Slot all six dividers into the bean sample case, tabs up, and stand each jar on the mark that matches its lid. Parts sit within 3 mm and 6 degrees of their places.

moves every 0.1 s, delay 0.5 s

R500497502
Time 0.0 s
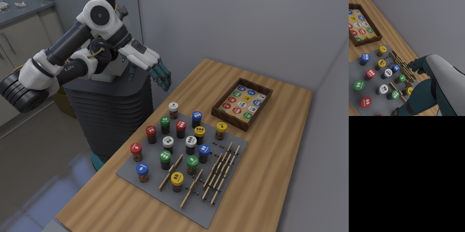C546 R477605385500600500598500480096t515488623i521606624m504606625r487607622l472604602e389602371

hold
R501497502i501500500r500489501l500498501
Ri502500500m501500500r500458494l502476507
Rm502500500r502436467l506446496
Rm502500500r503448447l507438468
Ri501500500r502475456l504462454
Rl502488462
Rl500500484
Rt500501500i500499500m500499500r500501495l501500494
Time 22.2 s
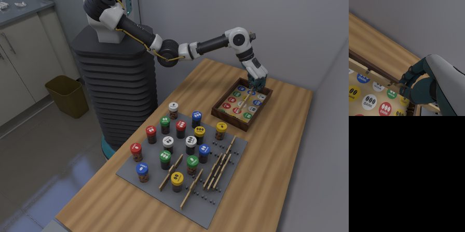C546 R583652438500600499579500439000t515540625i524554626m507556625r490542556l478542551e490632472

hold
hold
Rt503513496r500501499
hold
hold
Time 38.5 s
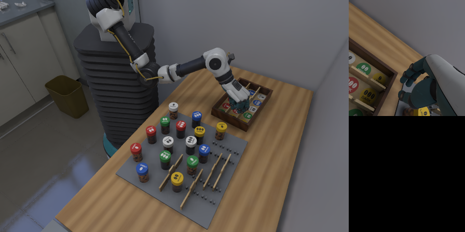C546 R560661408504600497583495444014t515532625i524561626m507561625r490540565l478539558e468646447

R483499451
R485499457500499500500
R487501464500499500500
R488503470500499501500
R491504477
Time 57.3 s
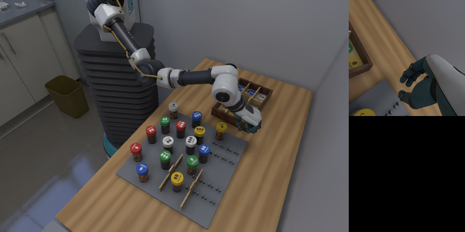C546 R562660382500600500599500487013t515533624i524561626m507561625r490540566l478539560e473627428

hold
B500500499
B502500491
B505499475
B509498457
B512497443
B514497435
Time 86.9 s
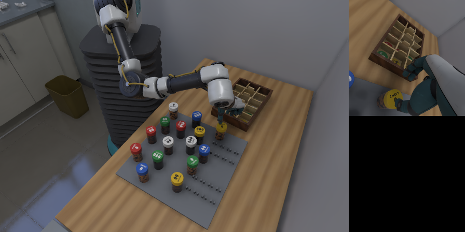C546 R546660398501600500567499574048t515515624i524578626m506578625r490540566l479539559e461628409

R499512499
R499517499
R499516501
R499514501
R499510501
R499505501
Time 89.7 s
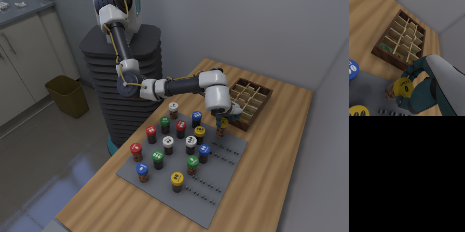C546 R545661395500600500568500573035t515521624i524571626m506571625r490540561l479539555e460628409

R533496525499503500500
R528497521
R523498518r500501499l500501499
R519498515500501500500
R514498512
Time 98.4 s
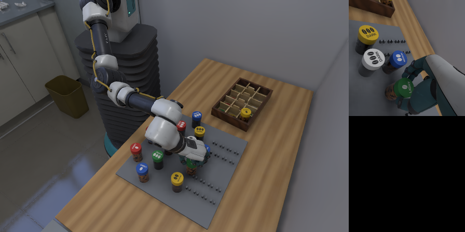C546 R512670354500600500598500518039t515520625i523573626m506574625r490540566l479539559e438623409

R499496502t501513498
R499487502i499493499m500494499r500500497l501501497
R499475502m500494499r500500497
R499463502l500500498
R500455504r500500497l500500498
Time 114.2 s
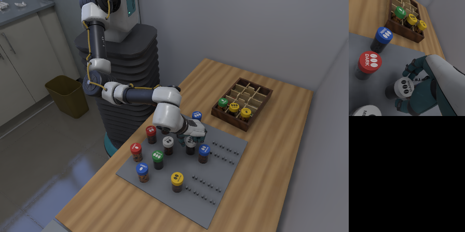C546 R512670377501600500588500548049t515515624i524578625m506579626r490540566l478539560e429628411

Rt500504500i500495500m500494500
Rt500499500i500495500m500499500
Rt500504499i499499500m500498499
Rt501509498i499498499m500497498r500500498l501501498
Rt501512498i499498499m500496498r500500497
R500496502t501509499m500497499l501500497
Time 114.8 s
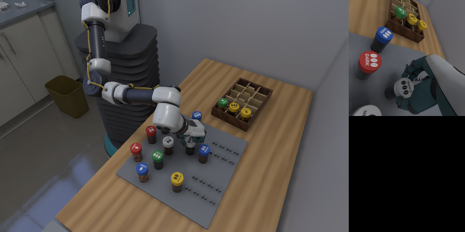C546 R512670377501600500588500548037t515520625i524572625m506572626r490540566l478539560e429628411

R500487502i500496499m500496499r500500497l501500497
R501476503m500495499r500500497
R505465507t500509498l500500498
R511460514t500510498r500500497l500500498
R521460524t500511498i499495500m500495499l500500498
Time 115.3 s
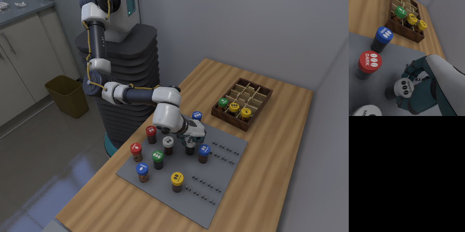C546 R512670377501600500588500548035t515521624i524571625m506572625r490540564l479540558e429628411

R530464534t501512498i499494499m500494498r500501497l500501498
R539473543l500501498
R544482548l500501498
R547491551500501501500i499495499r499501499
R547495551
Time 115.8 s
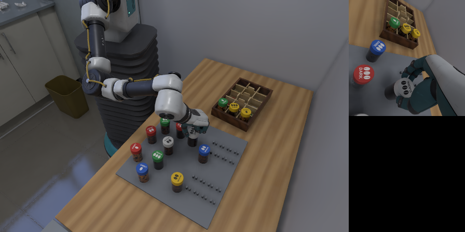C546 R515657380501600500588500548035t515521624i524571625m506572625r490540560l479540554e430626409

R547497551
R546497550m500494499r500501499l500501499
R546498551
R545498550
R542498546
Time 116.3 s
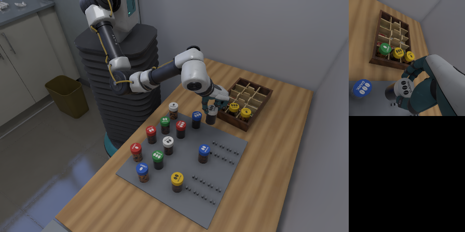C546 R535648400500600500588500547035t515521624i524571625m506571625r490541557l478541552e450632420

R540498543
R534498537
R530498534
R525498529
R522498525500501499500
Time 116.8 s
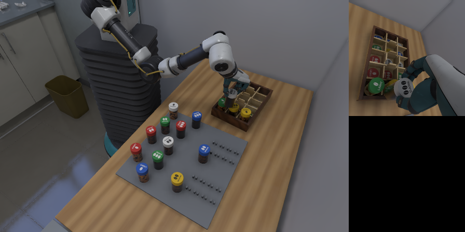C546 R558648424499600500588501547035t515521624i524571625m506571626r490542556l478542551e474634443

R517498519
R513498515
R507497509
hold
hold
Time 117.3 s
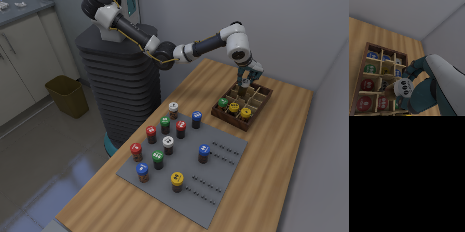C546 R574648440499600500588501547035t515521624i524571625m506571626r490542556l478542551e487627458

hold
hold
R500510502499500499500
R500522502499500498500
R499533503
R500535501
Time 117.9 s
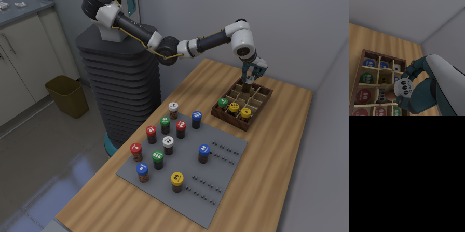C546 R578648445500600500588500547035t515521624i524571625m506571626r490542556l478542551e490624462

R499533501
R499528501
R499521501
R499515501
R499507501
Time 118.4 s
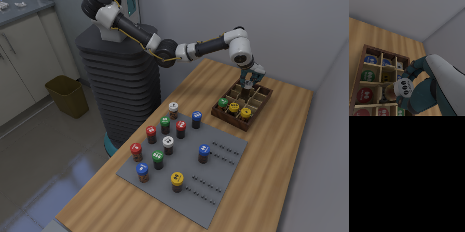C546 R579657445501600499588499547035t515521624i524571625m506571626r490542556l478542551e488627463

R499502501
hold
hold
Rt500506499i500497499m500497499
R499498501t499500500i500499500m500499500
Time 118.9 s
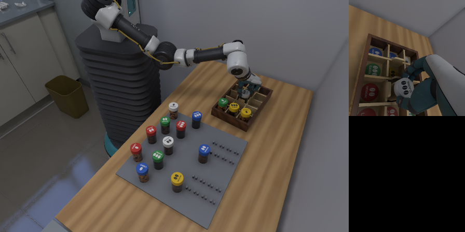C546 R579669445501600499588499547035t515521624i524571625m506571626r490542556l478542551e486630464

Rt500498500i500502500m500502500
R499496501t500496500i500504500m500504500
R499487502t500494500i500507500m500507500r500499502l500499501
R498476500499499500500t500495500r500497503l501497503
R488470494499497500500t500498500r500499506l500499504
R475472486500495500500r500499504l501499503
R460481476501493500500r500500503l500501504
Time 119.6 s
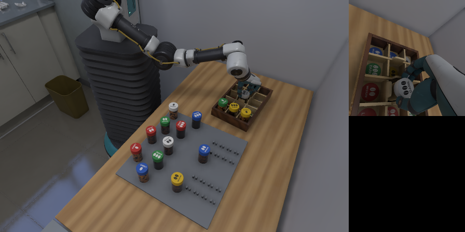C546 R579669445502600499588499547037t515520625i524571625m506572626r490542556l478542551e486630464

R451489470501492500500m500499500r500500502l501499504
R443496465500491501500r500500502l501499504
R440498463500490501500r500500502
R439499463500490501500r500500502
R439498463500490501500r500500502l500500501
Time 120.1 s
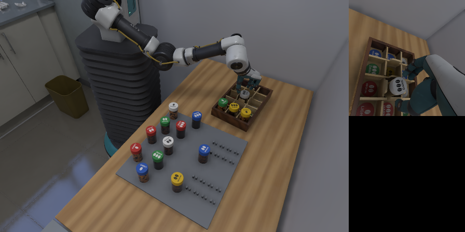C546 R574660443502600499587499549049t515515624i524578625m506579626r490540561l478540555e485631461

R439499463501490501500
R441499464501490501500r500500501
R444499466501491501500
R448499468500491501500
R455499472500492501500
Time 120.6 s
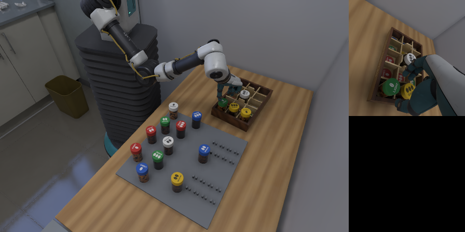C546 R549658426502600499579499562048t515515624i524578625m506578626r490540564l479539559e467641443

R459500475500493501500
R465500480501495501500
R471501483501496500500
R478503487500496500500
R483505490
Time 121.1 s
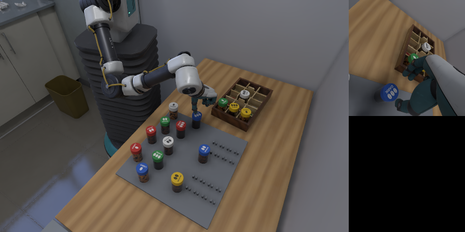C546 R521658409501600499568500573048t515515624i524578625m506578626r490540566l479539560e438637419

R491503496
hold
hold
hold
R500506500500499500500
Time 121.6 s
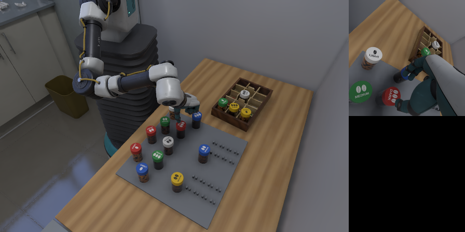C546 R505659399501600500561500579048t515515624i524578625m506578626r490540566l479539560e421625408

R500513500
R500518500
R500516501
R499513501
R499509502
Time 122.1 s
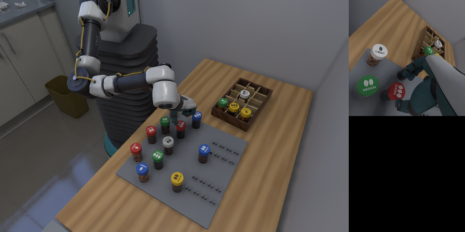C546 R503660398500600500560500580048t515515624i524578625m506578626r490540566l479539560e418623407

R500505501
hold
hold
hold
Rt500505500i500495500m500494499
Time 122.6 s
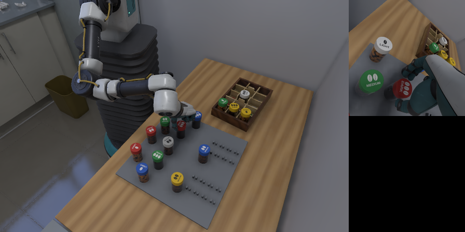C546 R503668397500600500560500580048t515515624i524578625m506578626r490540566l479539560e419627410

R499499501
Rt500505500i500495500m500494500
Rt500505500i500495500m500495500
Ri500495500m500499500
Rt500499500i500495500m500501500
Rt500502500i499499500m500498500
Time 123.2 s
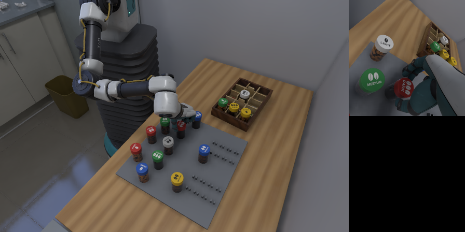C546 R503669397500600500560500580044t515517624i524576625m506575625r490540566l479539560e420628410

Rt501507499i499498499m500496499r500500499l500500499
Rt501511498i499497499m500495499r500500497l501500497
R500497501t501509498i500497499
R500488502r500500497
R500476502500501500500t500508499r500500497l501500497
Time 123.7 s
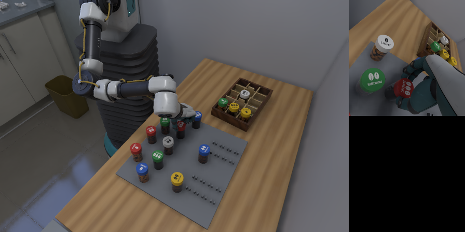C546 R503670397500600500560500580037t515519625i524570626m506572625r490540566l479539560e420628410

R500463501500506500500t500509499i499496500
R503456503500511500500i499496499m500495498r500500497
R514454510500516500500t500511498i499495499m500494498r500501497l500500498
R529456518500518500500t501512498i499494499l500500498
R544469527500520500500r500501498l500501498
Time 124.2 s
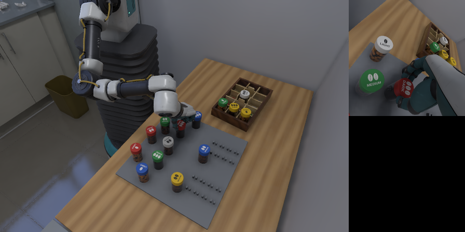C546 R503667397500600500560500580035t515521624i524571625m506571626r490540562l479539557e420628410

R555483532500521500500r500501498
R561494535500521500500i500495499l500501499
R561497535500521500500
R560499535500521500500r499501499l500501499
R558499535499521500500
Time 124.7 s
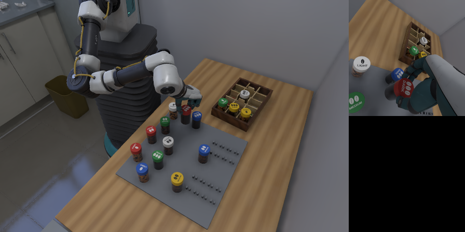C546 R510648401500600500576500565035t515521625i524570625m506571625r490540558l479539553e419621406

R554499533499520500500
R549499530499518500500
R544500526499516500500
R539501524499514500500
R533502520499512500500
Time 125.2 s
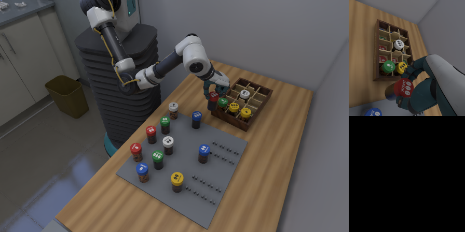C546 R539646416500600501594500535035t515521625i524570625m506571625r490542556l479541552e454640430

R528503517499510499500
R521503513499508499500
R515504511499506500500
R509502507499504500500
hold
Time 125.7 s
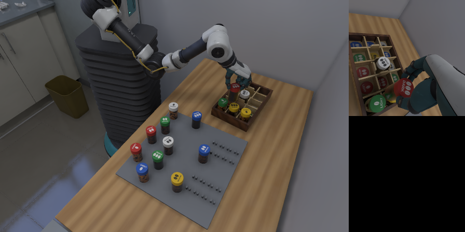C546 R561646429500600501600500507035t515521625i524570625m506571625r490542556l478541551e477638456

hold
hold
hold
R499498501
R500504501
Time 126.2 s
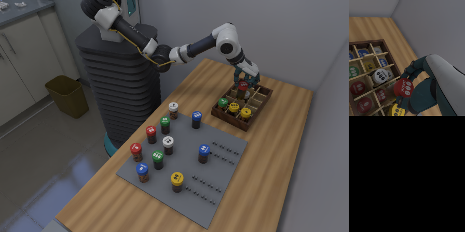C546 R570648434500600500600500496035t515521625i524570625m506571625r490542556l478541551e483635465

R501515501
R501527501
R500534501
R500535501
R499532502
R499524501
R499519501
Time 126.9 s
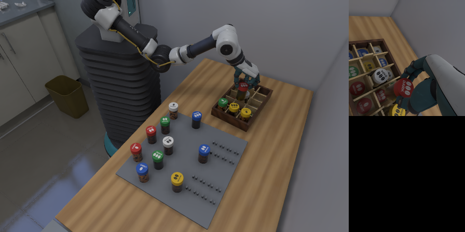C546 R570650434500600500600500496035t515521625i524570625m506571625r490542556l478541551e482635465

R499511501
hold
R499500501
hold
hold
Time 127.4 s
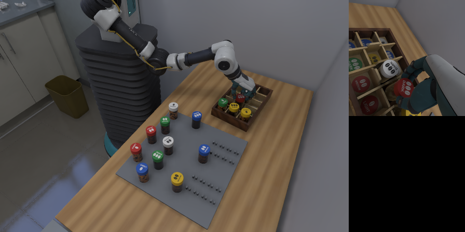C546 R571666434500600500600500496035t515521625i524570625m506571625r490542556l478541551e478640466

R500499501t500509498i499496499m500496499r500501500l500501500
Rt500503500i500499500m500499500l500501500
R499498502t500499500i500501500m500501500r500499500l500499500
R499496502t500497500i500503500m500503500r500499500l500499500
R499487501t500495500i500505500m500505500
R498476499t500494500i500508500m500507500r500500503l500500502
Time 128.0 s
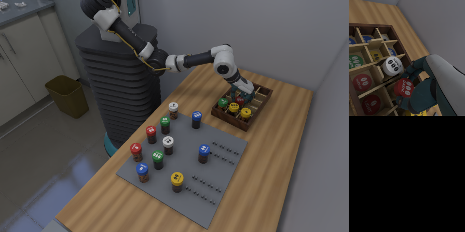C546 R571669434500600500600500496035t515521625i524570625m506571625r490542556l478541551e477641466

R491469489t500497500i500506500m500505500r500499503l501499505
R481472477500501500500i500503500m500502500r500499507
R470480462500502500500l500500502
R463489453500502500500t500501500l500500502
R459496447500502500500r500500502
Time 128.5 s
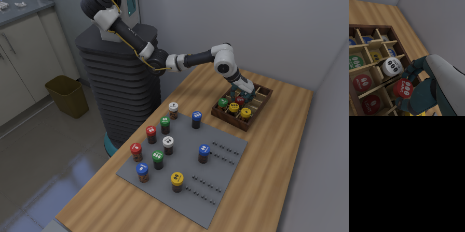C546 R571667434500600500600500496043t515517625i524574625m506575625r490541556l478541551e478641466

R457497445500503500500r500500502
R456498444r500500502l501500502
R456498444500502500500
R457498444500502500500
R456498443500503500500l500499501
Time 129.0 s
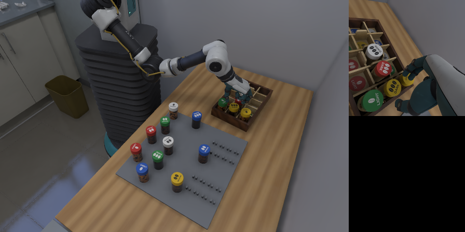C546 R559658418500600499600500494049t515515625i524579625m506578625r490540564l478540557e473642455

R456498443500503500500
R457498443500503500500
R457498443
R458498445500502500500
R459498448500502500500
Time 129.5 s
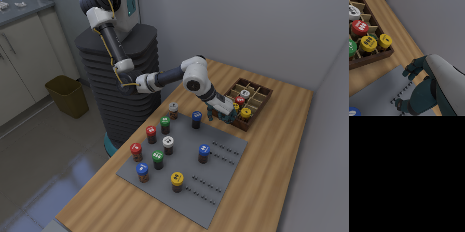C546 R538658391500600499599500490048t515515625i524579625m506578625r490540566l479540559e452641430

R462498452500503500500
R466499457
R470499462500502500500
R475500469
R478501473499501500500
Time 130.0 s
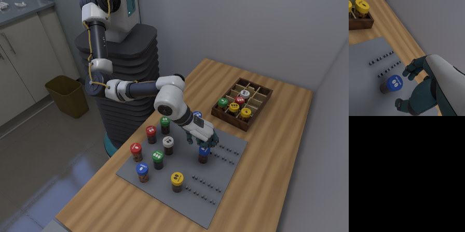C546 R517658363500600500599500486048t515515625i524579625m506578625r490540566l478539559e431629411

R483503480499501500500
R488503486
R493502493
hold
hold
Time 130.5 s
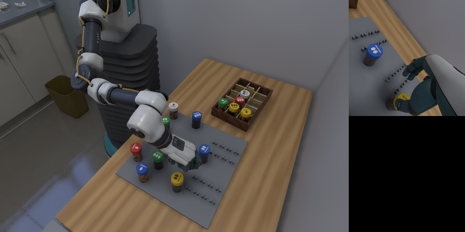C546 R502658344500600500599500483048t515515625i524579625m506578625r490540566l478539559e424618404

hold
hold
hold
R500506502
R500513501
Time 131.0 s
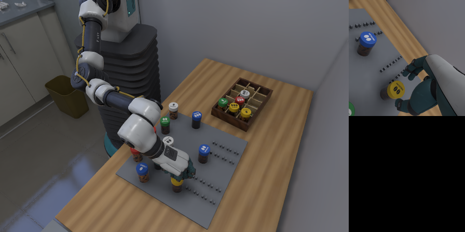C546 R498660338500600500598500482048t515515625i524579625m506578625r490540566l478539559e424616403

R499517501
R499515501
R499513502
R499509502
R499504502
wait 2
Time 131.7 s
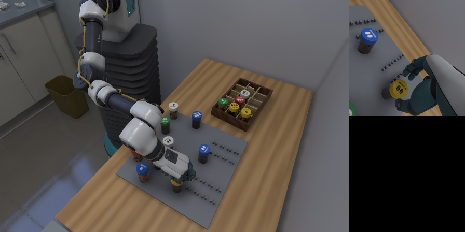C546 R498665338500600500598500482048t515515625i524579625m506578625r490540566l478539559e426618404

hold
Rt500505500i500495500m500495500
R499499501
Rt500505500i500495500m500495500
Rt500505500i500495500m500495500
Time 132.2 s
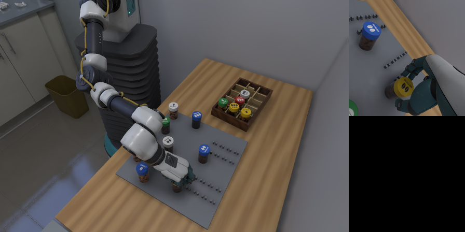C546 R498669338500600500598500482048t515515625i524579625m506578625r490540566l478539559e427620405

Rt500505500i500495500m500495500
Rt500501500i499499500m500499500
Rt501505499i499498499m500498499
Rt501510498i499496499m500497498r500500497l501501498
Rt501513497i499494499m500495498
R499496502r500500497l501501497
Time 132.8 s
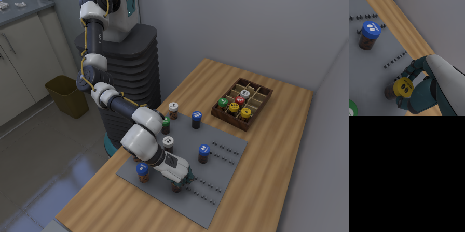C546 R498670338500600500598500482037t515520625i524572626m506572626r490540566l478539559e427620405

R500486503i499493499m500494499r500500497
R501473505r500500497l500500498
R505462510500499500500r500500497l500500498
R510457518500497500500
R520459531500496500500m500494498r500501497l500501498
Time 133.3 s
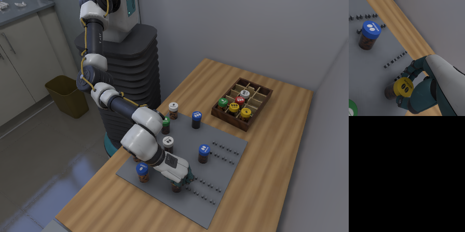C546 R498670338500600500598500482035t515522624i524572625m506572625r490540563l479540558e427620405

R530464543500495500500
R538476554500495500500
R542485559500494500500t500512498r500501498l500501498
R543493560500494500500
R543496560501494500500
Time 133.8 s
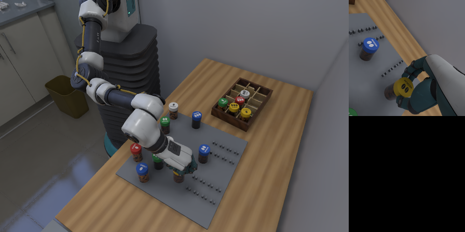C546 R501656342500600500599500485035t515522624i524572626m506572625r490540560l479540554e424617404

R543498561501495500500i500494499r499501499l500500499
R543497561500495500500
R544497560500494500500
R543498560500494500500
R543498560500494500500
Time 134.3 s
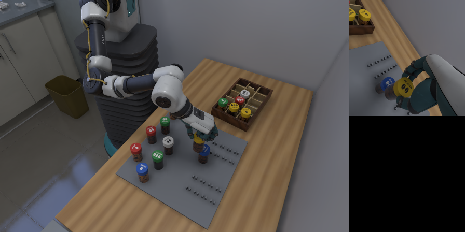C546 R520648367500600499600500494035t514521624i524571626m506571625r490542557l478542552e431624408

R542498560500495500500
R543498560500494500500
R543499560500494500500
R543498560499494499500
R542498560499495499500
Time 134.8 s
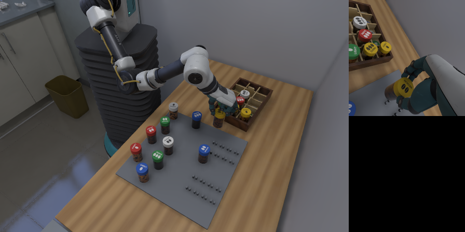C546 R542648396500600500600500503035t514521624i524571626m506571625r490542556l478542551e455636426

R540498557500495499500
R537498552500495500500
R533498546500496500500
R529498542500496500500t502512498r500501500
R524498536
